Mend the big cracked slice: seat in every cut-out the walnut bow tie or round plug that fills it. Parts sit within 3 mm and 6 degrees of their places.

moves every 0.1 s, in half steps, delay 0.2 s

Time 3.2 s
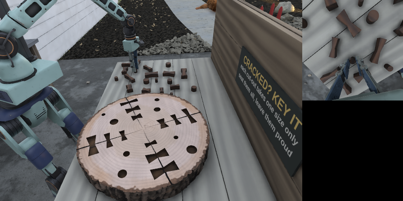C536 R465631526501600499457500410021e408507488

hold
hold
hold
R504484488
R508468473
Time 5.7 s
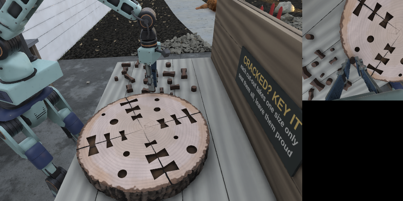C536 R494609432501600500458500409020e417497438

R506508491
R502506496
hold
hold
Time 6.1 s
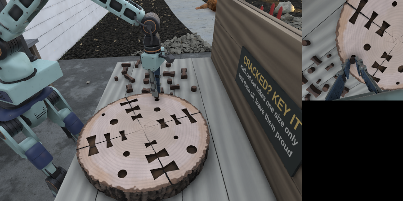C536 R497612426501600499458500409020e419501435

hold
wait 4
R501504497
R500510493
R498512494
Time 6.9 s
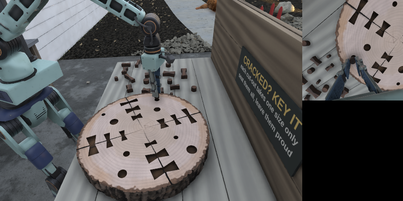C536 R497612426501600499458500409020e419501435

R499510498
R500514500
R500522500
R500530500
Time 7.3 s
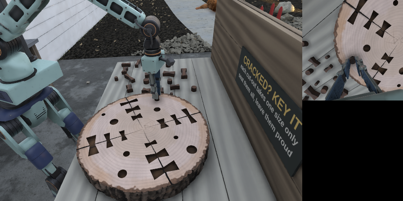C536 R496614425501600499458500409020e420502434

R500534500
R500528500
R498522501
R498512501
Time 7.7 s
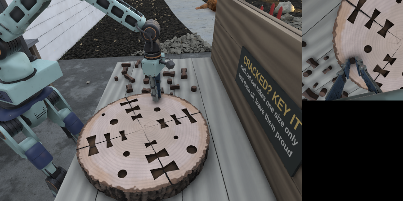C536 R497617425502600499458500409020e421504434

R498504501
R498502501
hold
hold
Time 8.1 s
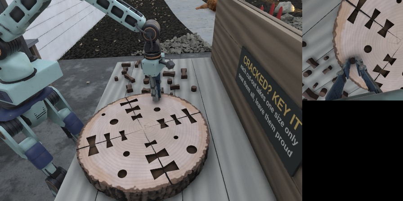C536 R497617425502600499458500409020e420503434

R498500501499500503511
hold
hold
R502500499
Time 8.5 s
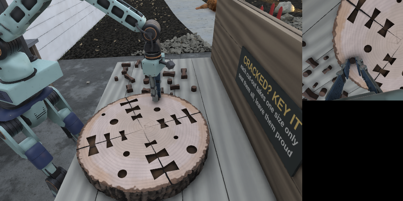C536 R496618425501600499458499409026e421503434

hold
hold
hold
R494482506
R488466518
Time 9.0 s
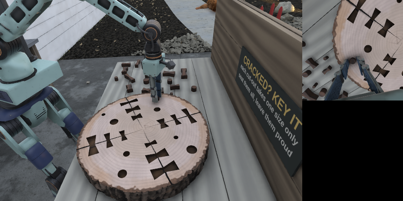C536 R497618425500600499458499409031e421504434

R472460538
R457466558500500500506
R445474573
R438484580
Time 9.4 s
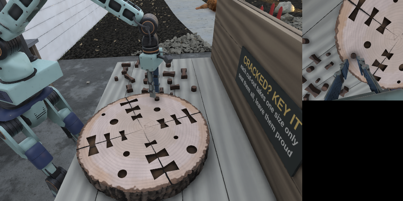C536 R494612429501600499458499409031e417498437

R437494581
R439498582
R439502582
R436506584
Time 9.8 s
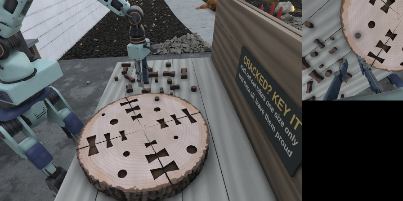C536 R481608446501600499458500409037e408488445

R436510584
R436512584
R437514581
R438518580
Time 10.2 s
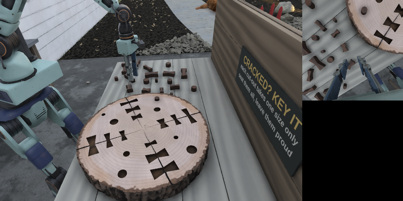C536 R467609465501600499458500409037e401482453

R438520580
R438524583
R441526581
R442532578
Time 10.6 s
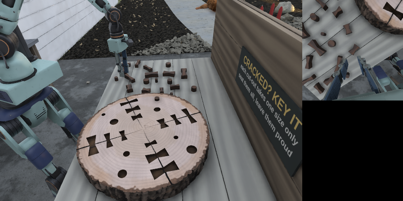C536 R453613483501600499458500409037e396480462

R448534566
R461532550
R473528535
R485524520
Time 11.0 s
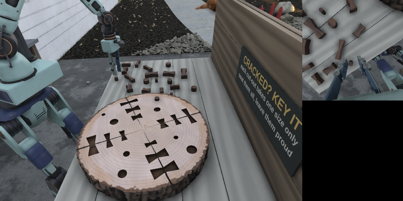C536 R441620499501600499458499409037e393482471

R493516507
R499508503
R500502500
R500502500
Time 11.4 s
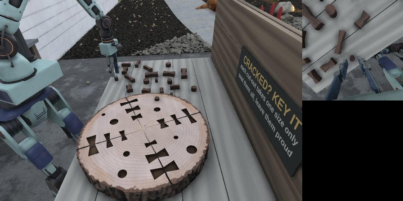C536 R437625504501600499458500409037e394484476

hold
hold
hold
R500514500500502500500
R501528502501502502500
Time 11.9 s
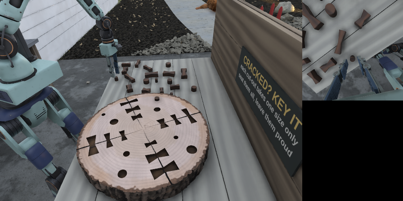C536 R437625505501600499458500409037e394485476

R501528502
R500516500
R499508498
R500504500
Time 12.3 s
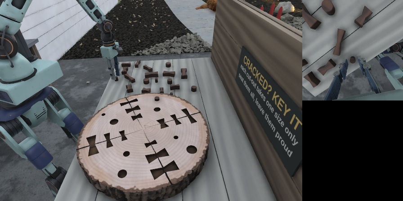C536 R437630505500600500457500410037e397487477

hold
R500500500500500500462
R500500500
hold
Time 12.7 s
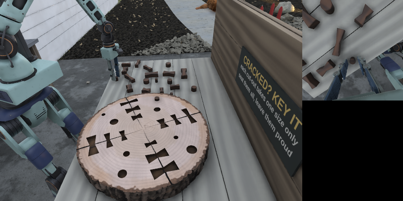C536 R437631505500600500457500410037e398488477

hold
hold
hold
hold
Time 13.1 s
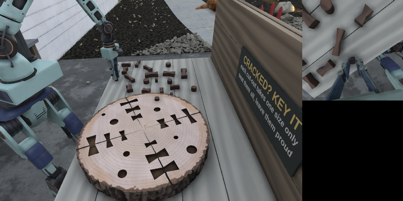C536 R437631505500600500457500410021e398488477

hold
R502484492
R504466478
R508456454
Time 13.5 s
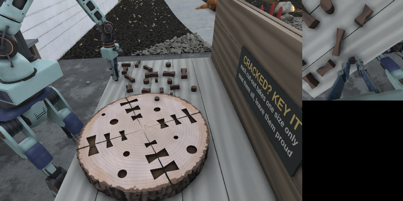C536 R437631505500600500457500410020e398488477

R511456434
R516458417
R517462404
R518468401
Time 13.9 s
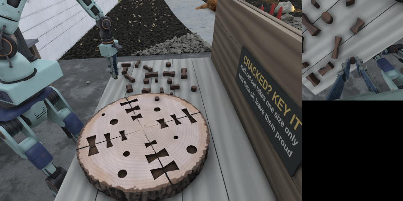C536 R439623496500600500457500410020e394482470

R519472403
R520476400
R518476398
R518478398
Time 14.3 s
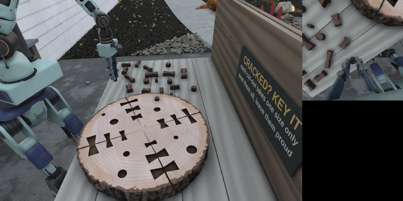C536 R443615474500600500457500410020e392476457

R518482398
R521484402
R522484401
R521484399
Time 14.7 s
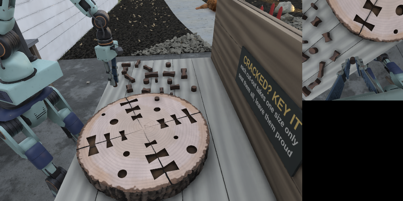C536 R447610452500600500457500410020e390474446

R520488397
R520490397
R521490399
R521490399
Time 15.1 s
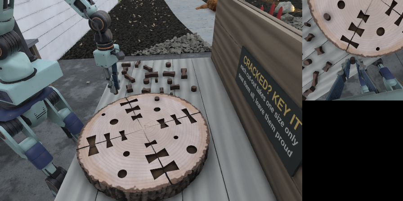C536 R451607430500600500457500410020e391474437

R522492396
R521496399
R521498399
R522498396499500498500
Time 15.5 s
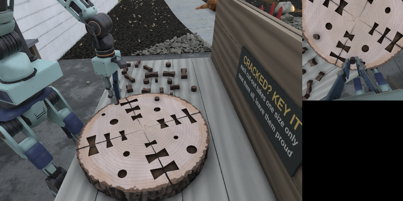C536 R455605407499600500457500410020e393477428

R523500398
R523502398
R524506399
R526512398
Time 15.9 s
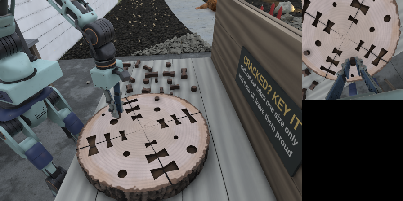C536 R459604387500600500457500410020e398483417

R526518403
R521522421
R519524442
R514522464
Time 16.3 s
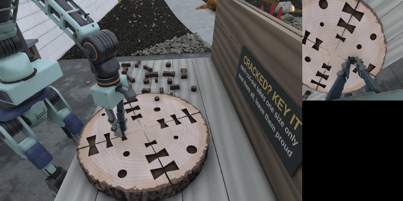C536 R465607362499600500457500410020e403493406

R509518482
R504510492
R502506499
hold
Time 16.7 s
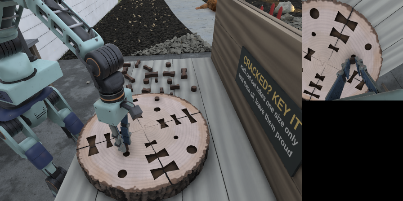C536 R468612353500600500457500410020e407501400

hold
hold
hold
hold
hold
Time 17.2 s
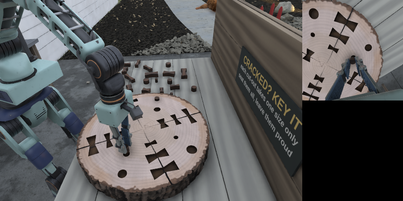C536 R468612353500600499457499410020e407501400

hold
R499506496
R500512493
R498512494
R499510498
R500516500
R500522500
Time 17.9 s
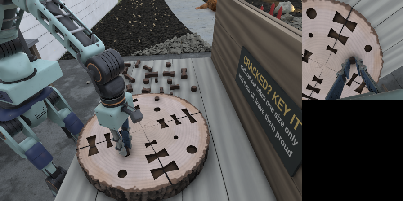C536 R468614352500600499457499410020e407502399

R500528500
R500536500
R500534500
R500528500
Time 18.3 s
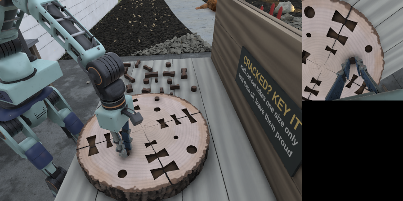C536 R468616352500600499457499410020e408504399

R500514500
R500504500
R500502500
hold
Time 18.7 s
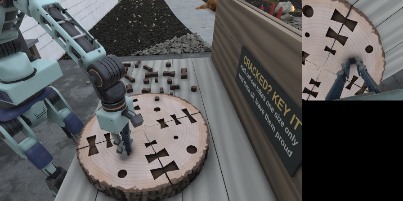C536 R468618352500600499457499410020e408504398

hold
R500502500500500500511
hold
hold
hold
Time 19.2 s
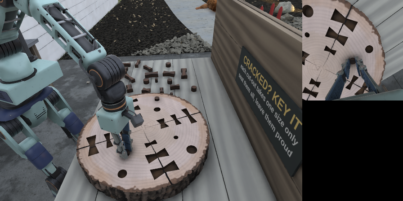C536 R468618352500600499457499410020e408504399

hold
hold
R499480506
R498458516
R500446539500498500500
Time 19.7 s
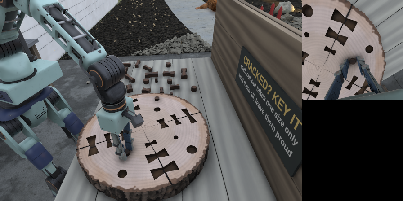C536 R468618352500600499457499410031e408504399

R500448565501496502540
R500456587501496502540
R499464602500496500540
R498474608500496500540
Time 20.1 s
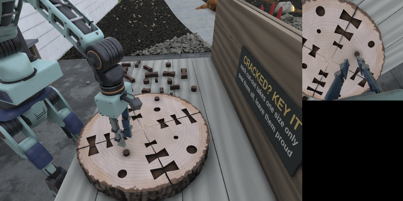C536 R468609358500600499458499409031e405496404

R498482612501496502540
R499490609501496502534
R500492611501496502500
R498496608501496502500
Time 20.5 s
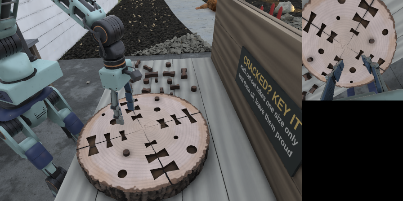C536 R468602383500600499461499408076e401486417

R499500609500496500500
R499502609502496499500
R498502612503496501500
R499504607501496502500
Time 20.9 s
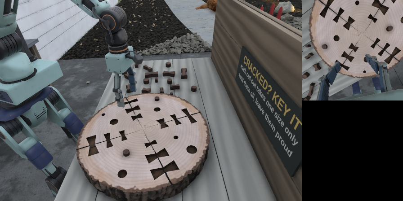C536 R468601407500600499464499407096e399481428

R500506611501494502500
R499508609
R499508609502496499500
R498510612502496499500
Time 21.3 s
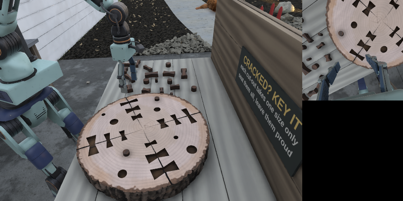C536 R468602432500600499467499405096e398479437

R499512609500494500500
R500514611
R499514609500496500500
R498514608502496499500
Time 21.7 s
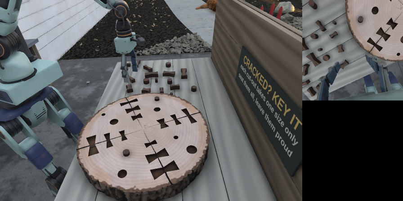C536 R468603453500600500470500405096e399480447

R498514608502496499500
R499516607502496499500
R500518611500494500500
R500518608
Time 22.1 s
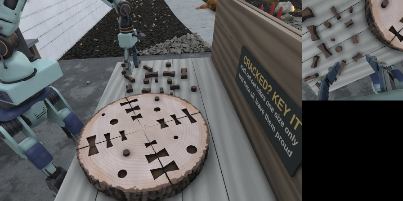C536 R468607480500600499473499404096e402484458

R499520607502496499500
R499522607502494499500
R499522609
R498524608502496499500
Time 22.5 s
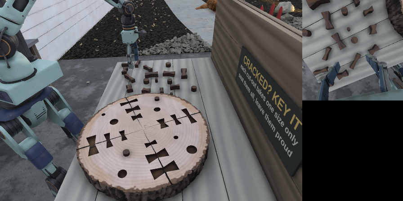C536 R468610502500600499476499403096e405491470

R499526607502496499500
R499528607502496499500
R500532604502496499500
R498532590502496499500
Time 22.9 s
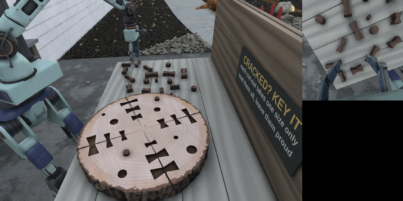C536 R468616528500600499480499402096e407502483

R499530570502496499500
R500524550
R501520531
R502514513
